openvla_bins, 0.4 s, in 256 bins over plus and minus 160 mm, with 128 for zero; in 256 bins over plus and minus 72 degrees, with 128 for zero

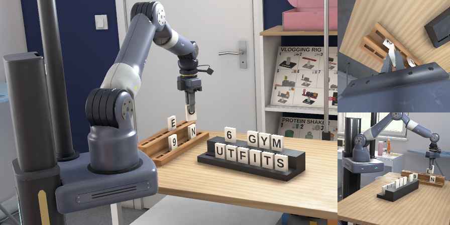R 85 -17 2136, 7 97 25, 45 20 -87, 11. Base. Camera 1472, -7 -97 -25

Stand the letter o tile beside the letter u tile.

150 147 49 132 185 143 1 128 128 128
